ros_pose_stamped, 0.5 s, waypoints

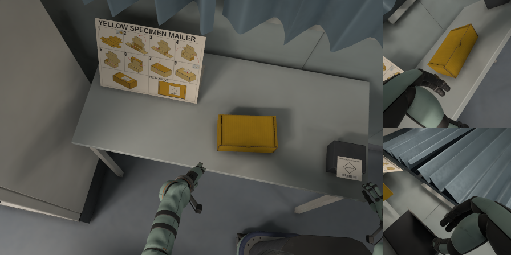R 352 -159 886, 78 33 -53, 49 21 85, 22, tips 13 22 104, 18 56 105, 3 57 105. L 340 448 927, -1 -6 -100, -92 40 -2, 60, tips 12 -3 105, 18 -75 105, 3 -76 105. Base. Camera 110 453 2070, 35 2 -94, 6 -100 0
right_pose: {position: {x: 0.3525, y: -0.1588, z: 0.8857}, orientation: {x: 0.484, y: 0.729, z: 0.403, w: 0.269}}
right_gripper: {position: 0.0217}
right_thumb: {thumb_x: 0.0126, thumb_y: 0.0222, thumb_z: 0.1042}
right_index: {index_x: 0.0177, index_y: 0.0564, index_z: 0.1052}
right_middle: {middle_x: 0.0033, middle_y: 0.0566, middle_z: 0.1052}
left_pose: {position: {x: 0.3398, y: 0.4475, z: 0.9266}, orientation: {x: 0.546, y: -0.837, z: 0.024, w: 0.021}}
left_gripper: {position: 0.0597}
left_thumb: {thumb_x: 0.0125, thumb_y: -0.0031, thumb_z: 0.1045}
left_index: {index_x: 0.0177, index_y: -0.0753, index_z: 0.1054}
left_middle: {middle_x: 0.0035, middle_y: -0.0756, middle_z: 0.1050}
base: {forward: 0.0000, left: 0.0000, turn_left: 0.000}

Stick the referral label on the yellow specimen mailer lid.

right_pose: {position: {x: 0.3757, y: -0.1489, z: 0.8802}, orientation: {x: 0.484, y: 0.729, z: 0.403, w: 0.269}}
right_gripper: {position: 0.0163}
right_thumb: {thumb_x: 0.0126, thumb_y: 0.0252, thumb_z: 0.1037}
right_index: {index_x: 0.0177, index_y: 0.0539, index_z: 0.1047}
right_middle: {middle_x: 0.0033, middle_y: 0.0546, middle_z: 0.1047}
left_pose: {position: {x: 0.3397, y: 0.4474, z: 0.9267}, orientation: {x: 0.547, y: -0.837, z: 0.021, w: 0.019}}
left_gripper: {position: 0.0591}
left_thumb: {thumb_x: 0.0126, thumb_y: -0.0026, thumb_z: 0.1045}
left_index: {index_x: 0.0176, index_y: -0.0750, index_z: 0.1056}
left_middle: {middle_x: 0.0035, middle_y: -0.0757, middle_z: 0.1049}
base: {forward: 0.0000, left: 0.0001, turn_left: 0.000}
